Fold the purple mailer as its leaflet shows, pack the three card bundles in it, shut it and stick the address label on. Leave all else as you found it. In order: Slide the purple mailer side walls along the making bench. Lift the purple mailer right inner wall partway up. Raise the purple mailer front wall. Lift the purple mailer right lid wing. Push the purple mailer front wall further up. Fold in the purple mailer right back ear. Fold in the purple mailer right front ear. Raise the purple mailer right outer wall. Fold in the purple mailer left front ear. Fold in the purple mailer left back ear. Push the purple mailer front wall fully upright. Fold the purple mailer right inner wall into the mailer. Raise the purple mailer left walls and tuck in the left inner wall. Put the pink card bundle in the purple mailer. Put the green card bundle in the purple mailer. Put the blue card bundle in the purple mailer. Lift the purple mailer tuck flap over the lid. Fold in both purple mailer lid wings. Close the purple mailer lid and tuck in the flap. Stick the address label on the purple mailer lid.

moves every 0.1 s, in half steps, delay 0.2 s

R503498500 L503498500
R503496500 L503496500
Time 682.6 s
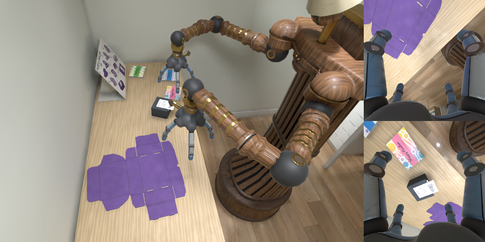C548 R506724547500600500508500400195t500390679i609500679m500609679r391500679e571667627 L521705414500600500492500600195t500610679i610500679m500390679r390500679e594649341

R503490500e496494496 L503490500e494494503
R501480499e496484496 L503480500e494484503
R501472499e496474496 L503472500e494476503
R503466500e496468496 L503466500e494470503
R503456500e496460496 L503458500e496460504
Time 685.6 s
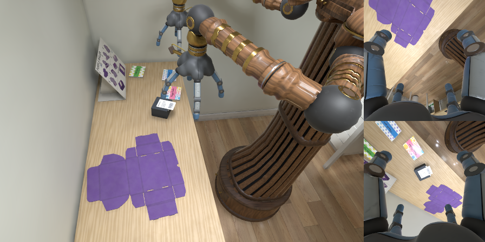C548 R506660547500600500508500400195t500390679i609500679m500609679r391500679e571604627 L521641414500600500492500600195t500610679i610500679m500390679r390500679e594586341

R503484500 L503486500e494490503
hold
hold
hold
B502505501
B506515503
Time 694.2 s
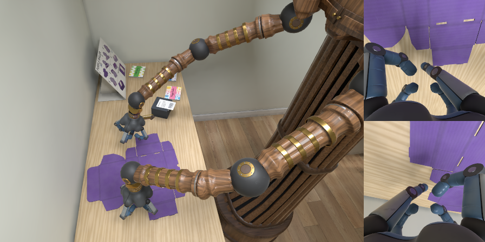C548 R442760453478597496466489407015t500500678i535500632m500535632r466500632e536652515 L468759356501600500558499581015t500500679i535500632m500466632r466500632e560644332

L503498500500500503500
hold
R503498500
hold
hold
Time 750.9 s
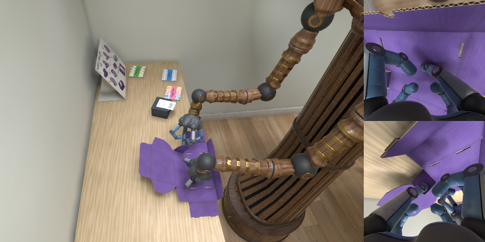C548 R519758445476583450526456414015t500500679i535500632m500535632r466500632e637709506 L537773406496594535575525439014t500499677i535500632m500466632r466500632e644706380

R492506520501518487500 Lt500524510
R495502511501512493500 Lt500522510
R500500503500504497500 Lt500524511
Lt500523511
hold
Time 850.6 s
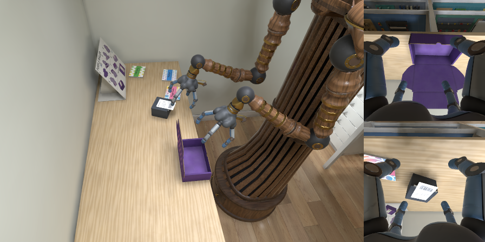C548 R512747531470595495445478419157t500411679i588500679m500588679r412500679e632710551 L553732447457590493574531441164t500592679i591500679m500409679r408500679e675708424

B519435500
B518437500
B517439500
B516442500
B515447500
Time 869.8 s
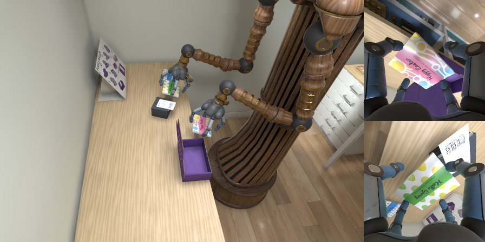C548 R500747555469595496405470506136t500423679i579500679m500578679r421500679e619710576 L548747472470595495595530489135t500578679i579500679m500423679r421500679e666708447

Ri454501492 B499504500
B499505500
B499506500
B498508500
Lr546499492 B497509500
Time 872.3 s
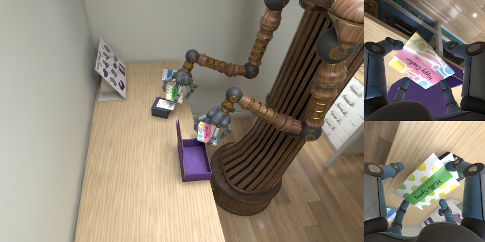C548 R506747541469595495405470506136t500423679i579499679m500578679r421499679e626710561 L555746457470595495595530489135t500578679i579501679m500423679r421499679e672708432

Li454499492 B498510500
B497510500
B497509500
Li454499492 B498509500
B498509500
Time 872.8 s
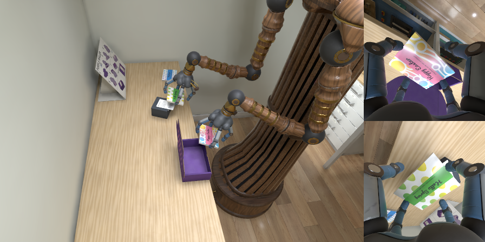C548 R508747536469595496405470506136t500423679i579500679m500578679r421500679e628710556 L557747452470595495595529489135t500578679i579500679m500423679r421500679e674708428

B498508500
B498507500
B499505500
B499504500
B499503500
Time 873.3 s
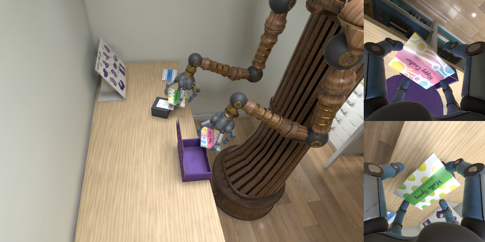C548 R510747531469595496405470506136t500423679i579500679m500578679r421500679e630710552 L559747448470595495595529489135t500578679i579499679m500423679r421500679e676708423

Rr546501492 Lr546499492
B500501500
B500503500
Li454500492 B499505500
B498506500
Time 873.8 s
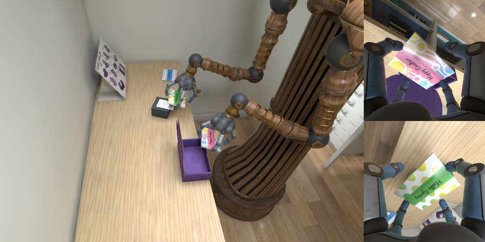C548 R511747530469595495405470506136t500423679i579500679m500578679r421500679e630710550 L559747447470595495595529489135t500578679i579499679m500423679r421500679e677708422

Li454501492 B498508500
B498509500
B498509500
B498509500
Rr546500492 B498508500
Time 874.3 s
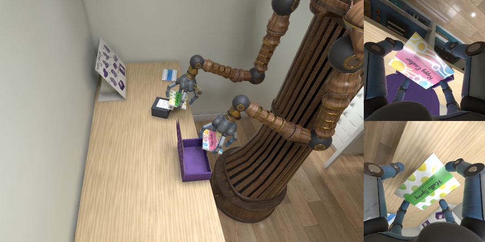C548 R512747526469595495405470506136t500423679i579500679m500578679r421501679e632710547 L561747443470595495595530489135t500578679i579501679m500423679r421500679e678708418

B498506500
Rr546499492 B499504500
hold
Ri454501492 Li454499492
hold
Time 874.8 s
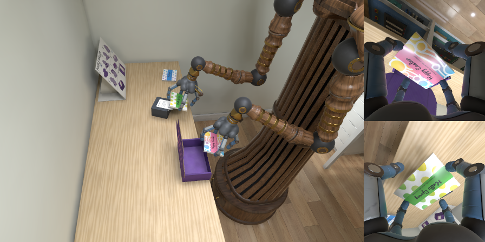C548 R514746523469595496405470506136t500423679i579500679m500578679r421500679e633710543 L562747439470595495595530489135t500578679i579501679m500423679r421500679e680708415

hold
hold
Lr546500492
Rr546501492
hold
Ri454499492
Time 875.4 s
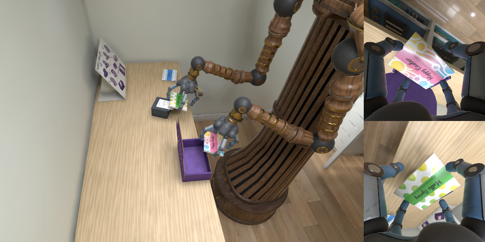C548 R513747523469595496405470506136t500423679i579501679m500578679r421499679e633710543 L562747440470595495595529489135t500578679i579500679m500423679r421500679e680708415

Lr546501492
hold
L481498488501494501500
L453496474504488504500
L436494466507484504500r546499492
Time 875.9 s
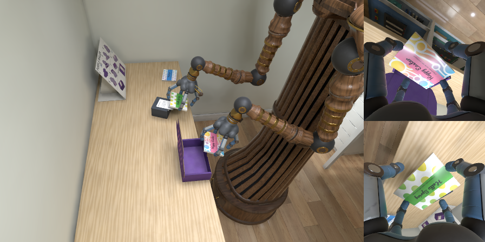C548 R514746523469595495405470506136t500423679i579500679m500578679r421500679e633710543 L560746439470595495595530491135t500578679i579500679m500423679r421501679e678708415

L433494463507484504500
L434494464504484504500
L437494464504482504500
L453506474504486504500
L474524483503494503500r546499492
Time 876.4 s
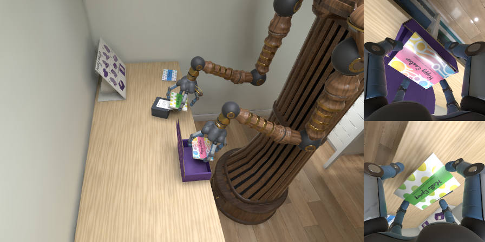C548 R513747523469595496405470506136t500423679i579500679m500578679r421500679e633710543 L543746430468594496594533506135t500578679i579500679m500423679r421500679e666710419

R503498500i454501492 L491522492500498503500
hold
hold
L501498501
hold
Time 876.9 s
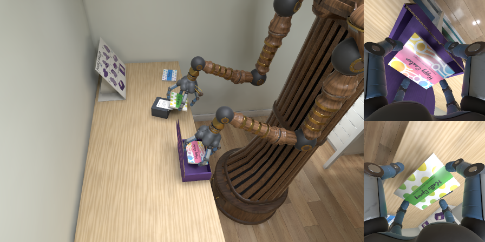C548 R514747523469595496405470506136t500423679i579500679m500578679r421500679e633710543 L538749427466594496593534511135t500578679i579500679m500423679r421500679e661710420

L501516499
L501538499
L503550500
L503552500
L503552500
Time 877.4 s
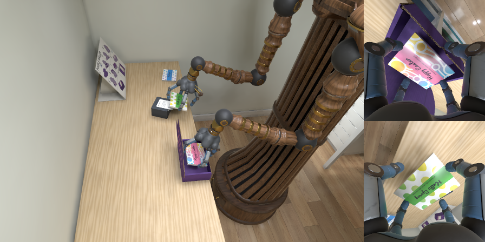C548 R513747523469595496405470506136t500423679i579500679m500578679r421500679e633710543 L537755427466594495593534511135t500578679i579500679m500423679r421500679e662710420

L503550500
L503540500501500501500
Ri454500492 L503526500
Rr546501492 L503518500
L503514500
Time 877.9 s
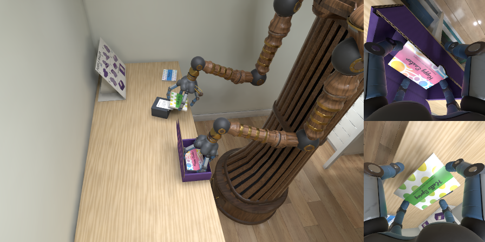C548 R513747523469595496405470506136t500423679i579500679m500578679r421500679e633710543 L537769427466594496593534511135t500578679i579500679m500423679r421500679e664710419

L503514500
L503512500t500502500i455500493m500498500r545501493
Ri454499492 L501506501t500507500i461500495m500492500r539501495
Lt500510500i465500497m500489500r536501497
Li466500498r534501498
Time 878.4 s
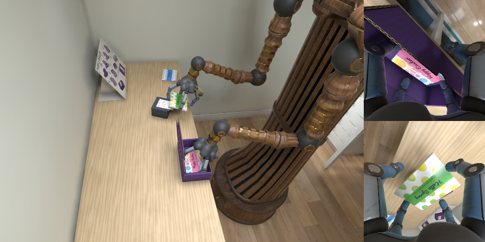C548 R513747523469595495405470506136t500423679i579500679m500578679r421501679e633710543 L537772427466594496593534511137t500579679i579500679m500422679r421499679e665710419

Rr546499492 Li468501498r533502498
Ri454501492 L501504499i469501499m500494500r531502499
Li471501499m500494500r530502499
Li472501499m500493499r528502499
Li474501499r527502499
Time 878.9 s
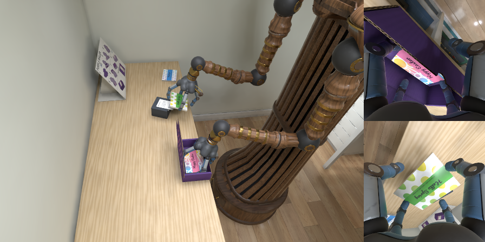C548 R514747523469595495405470506136t500423679i579499679m500578679r421500679e633710543 L538772427466594496593534511153t500588679i579499679m500415679r420499679e665710419

Ri454501492 Li476501500m500494499r525503500
Li477501500m500494499r524503500
Li479502500m500493499r522503500
Li480502500r521503500
Li482502500r519503500
Li483502500m500493498r517503500
Li485502500r516503500
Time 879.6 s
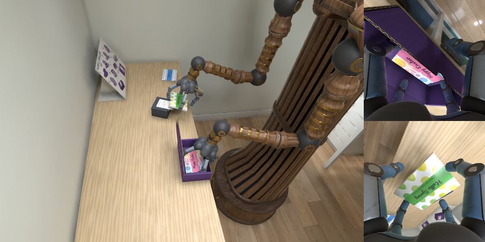C548 R514747523469595495405470506136t500423679i579500679m500578679r421500679e633710543 L538772427466594496593534511154t500588679i580499680m500414679r420499680e665710419

Li487502500m501492498r514503500
Li488502500r513504500
Li490502500r511504500
Rr546501492 Li491502500r510504500
Li492502500m500492499r508504500
Li493502500r506504500
Li495503500r505504500
Li496503500r504504500
Li498503500r502504500
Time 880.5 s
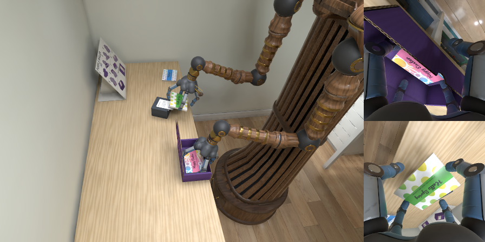C548 R514747523469595495405470506136t500423679i579500679m500578679r421500679e633710543 L537772427465594496593535511155t500588679i581500679m500413679r420500679e665710419

Li499503501m500491499r501504500
Li500503501r500504500
Li501503501r498504500
Li503503500r497504500
Rr546500492 Li504503500r497503500
Li505503499r496503500
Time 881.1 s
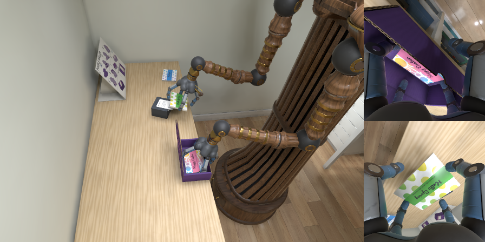C548 R514747523469595495405470506136t500423679i579500679m500578679r421500679e633710543 L538772427466594496593535511155t500588679i581500680m500413679r418500679e665710419

Li506503499r495503500
Li507502499r494503500
Rr546499492 Lr494503500
Li505501500r493503500
Lm501492498r493502499
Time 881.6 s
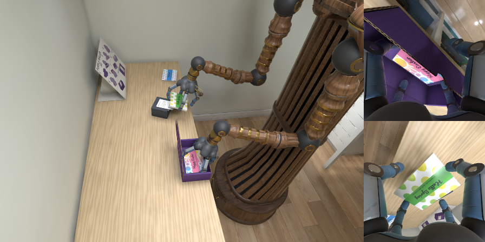C548 R514747523469595495405470506136t500423679i579500679m500578679r421500679e633710543 L537772427466594496593535511156t500588679i586501679m500412679r416501679e665710419

hold
Li503501500
Rr546501492
Lm501493499
Lr495501500
Lm501494499
R514498471501498501500 L500490500i503500500
R530496434501496501500 L500472500
R540494416501496501500i454499492 L501454499
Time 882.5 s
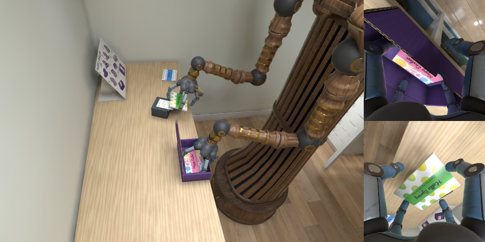C548 R514747523469595495405470506136t500423679i579500679m500578679r421500679e633710543 L538772427466594496593534511157t500588679i588501679m500411678r412501679e665710419

R542494410501494501500r546501492 L504448499m500498500r497500499
R541494412 L501442499i502500499m500504501
R537494410501496501500 L501434499t500499500r497499499
R534496410 L504436484t500494500i495499500m499509501r504498500
R535498409499498501500i454501492 L508444469t500490500i490499500m499513501r511498500
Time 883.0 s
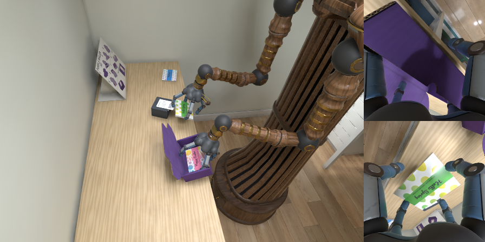C548 R523746501468595496405468502136t500423679i579499679m500578679r421500679e636710544 L538761427466594496593534511162t500588679i588501679m501407678r411502679e664710419

R535498409499498501500 L513456449t500491500i488499500m500513500r512499500
R534498410500498500500 L517466436t500506500i488500500m500512500r512500500
R531500410500498500500i454501492 L520478425499498499500i488500500m500512500r512500500
R531500408500496500500 L517486419i488500500m500512500r512500500
R525500408500496500500i454501492r546499492 L514496416i488500500m500512500r512500500
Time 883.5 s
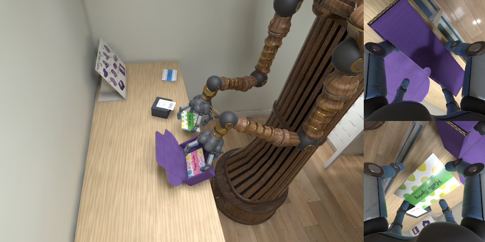C548 R531745476467594496406467500136t500423679i579499679m500578679r421501679e633710539 L540747416466594496593534511138t500581679i576500679m500423679r423500679e664710419

R523502408500496500500 L513500415i488500500m500512500r512500500
R517500408501496501500 L508504414500500497500i488500500m500512500r512500500
R513498406501494501500 L504504415i489500500m500512500r512500500
R508496405501492501500 L497504417t500485500i492500498m500508498r508500498
R503492408501490501500 L494502417497500497500t500474499i482500495m500517495r517500495
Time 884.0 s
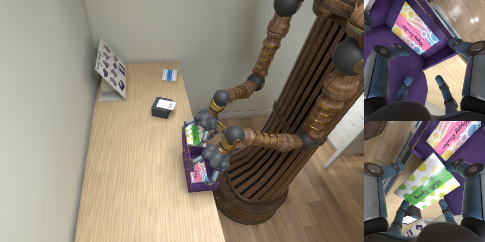C548 R537746450467594497406467497136t500423679i579500679m500578679r421500679e626709528 L543746392467594496594533512128t500589679i558500679m500441679r441500679e663710419

R500504425501490501500 L489500417t500468497i473500490m500526491r527500490
R499522452 L486498420t500475496i474500491m500525491r526500491
R500522477499496501500r546501492 L491496444499498499500t500480496i483500494m500518494r518500494
Lt500485497i494500499m500507499r506500499
L501496501t500501504i527500510m500474510r474500510
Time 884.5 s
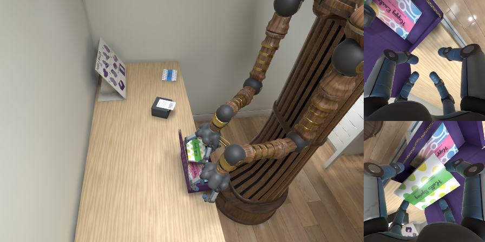C548 R537748428466594497407466489135t500423679i579500679m500577679r421499679e618706514 L540747369469595496594532511065t500555676i529500671m500470671r470500671e651710417

Li528500510
L503498503
hold
Lt500501500
R497500503 L497500503
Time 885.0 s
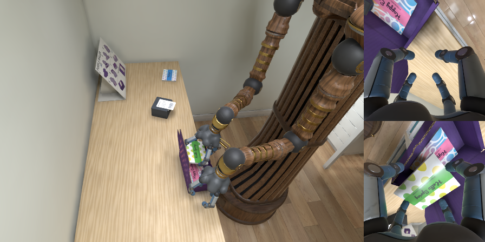C548 R537749427466594496407465488135t500423679i579500679m500577679r421500679e618706514 L540747366469595495594531512079t500550679i548500678m500452679r452500679e649710417

hold
hold
hold
R508494489 L517496474
R515490476500498500500 L530494449
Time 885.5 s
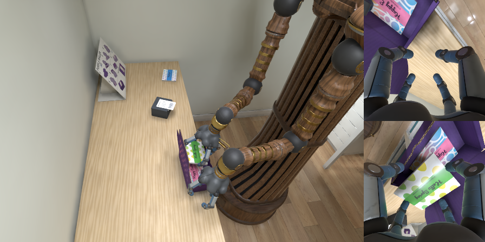C548 R537750427466594496407465488135t500423679i579500679m500577679r421500679e618706514 L539747366469595495594531512082t500551679i550500679m500449679r450500679e649710417

R516490466500494500500 L537494439
R515494462500492500500e498492473 L540496436
R515500456500490500500 L541496437
R513504455500488500500 L541494443
R507502473 L528496466
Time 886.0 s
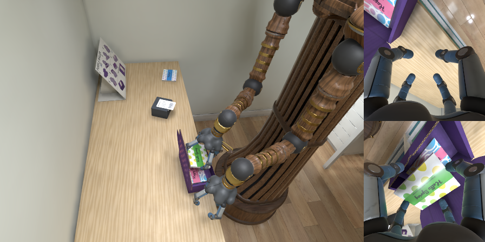C548 R539749419466594495407466485135t500423679i579500679m500577679r421500679e617704510 L547746353469595495594531512082t500551679i550500679m500449679r450500679e648710415

R503498494497496500500 L508498491
L501498501499500499500
R501498504
hold
hold
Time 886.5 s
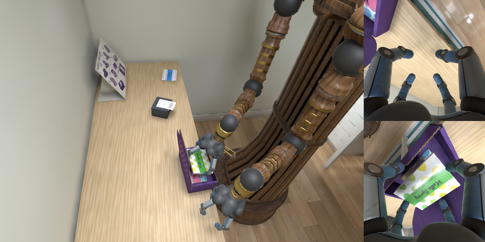C548 R541749413466594493408466479135t500423679i579500679m500577679r421500679e616703507 L552746344469595495594531511082t500551679i550500679m500449679r450500679e648710414

R503496500i454500492
hold
hold
hold
R503524503
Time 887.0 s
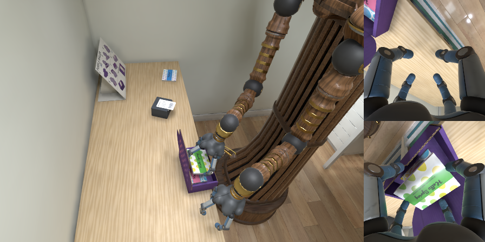C548 R541749412466594492408466479135t500423679i579500679m500577679r421500679e616703506 L552746344469595495594531511082t500551679i550500679m500449679r450500679e647710414

R501550501
R501560501i454499492
R500554503
R492536500
R482516499
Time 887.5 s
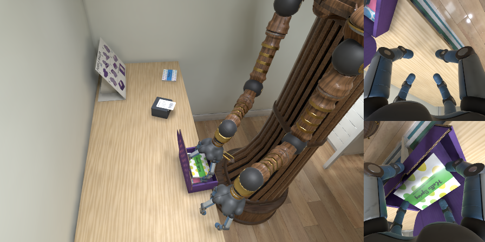C548 R541760412467594493408466479135t500423679i579499679m500577679r421500679e617704507 L552746344469595495594531511082t500551679i550500679m500449679r450500679e647710414

R480506497i470501497m500498500r530500497
R486506497t500505500i484501500m500491500r516500500
R494510500t500509500i483501500m500485500r517500500
R503516503t500499500i496501500m500503500r504500500
R507518504
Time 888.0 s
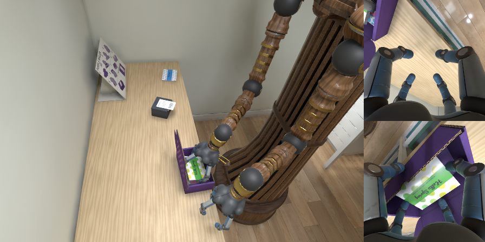C548 R537765411467594493408466479128t500425679i580499679m500572679r420500679e615703506 L552746344469595495594531511082t500551679i550500679m500449679r450500679e647710414

R506514503i495501500r505500500
R503512503i493501500r507500500
R503510503t500496500i496501500m500505500r504500500
Rt500491500i502500500m500510500r497500500
Rt500491500i505500500m500510500r495500500
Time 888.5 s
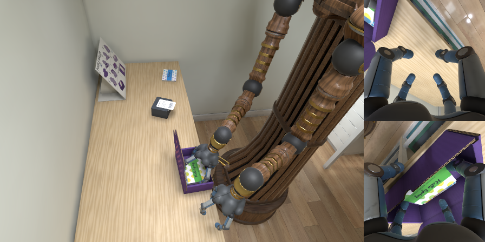C548 R537770412466594492408466479137t500422679i581501679m500578679r419500679e615703506 L552746344469595495594531511082t500551679i550500679m500449679r450500679e648710414

Ri506499500r494499500
Rr495500500
hold
Ri503500500r499500500
R501498501
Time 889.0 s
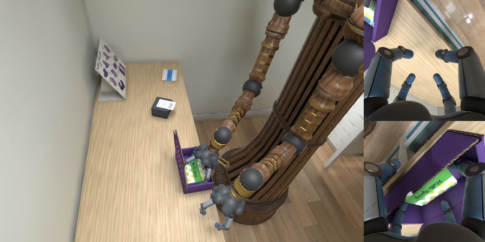C548 R537770412467594493408466479155t500413679i586500679m500587679r412500679e615703506 L552746344469595495594531511082t500551679i550500679m500449679r450500679e647710414

hold
hold
Ri502500500
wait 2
R501476501i502500499
R503452503
R506436503
R504430504t500497500i504500500m500503500r497500500
R503430514t500496500m500504500r496500500
